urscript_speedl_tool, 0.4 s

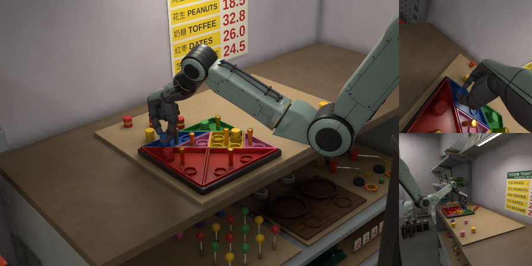R -121 656 1269, -3 100 3, -66 -4 75, 9, tips 20 37 149, 21 79 150, 8 53 80, -13 50 71. Base. Camera 726, -2 46 89, 100 4 0

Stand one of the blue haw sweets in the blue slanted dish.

speedl(in_tool([-0.002, -0.001, 0.023, 0.00, 0.00, 0.00]), a=5)
rq_move(237)
set_thumb([0.000, -0.009, 0.003])
set_index([-0.001, 0.011, 0.002])
set_middle([0.000, 0.000, 0.000])
set_ring([0.000, 0.000, 0.000])
set_base([0.000, 0.000, 0.000])
